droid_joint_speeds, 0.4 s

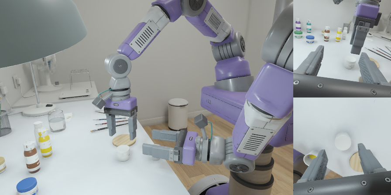R joints -33 64 -34 82 15 45 135, 528 -49 836, 0 0 -100, 76 -65 0, 66. L joints 24 69 3 126 124 84 -30, 463 60 851, 80 -60 0, -60 -80 -1, 76. Torso joints 207. Camera 619 515 1130, -29 -91 -29, -95 31 -3

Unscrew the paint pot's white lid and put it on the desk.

[0.01, 0.01, 0.00, 0.00, 0.00, -0.01, 0.00, 0.30, 0.00, 0.00, 0.00, 0.00, 0.00, 0.00, 0.00, 0.19, 0.000]
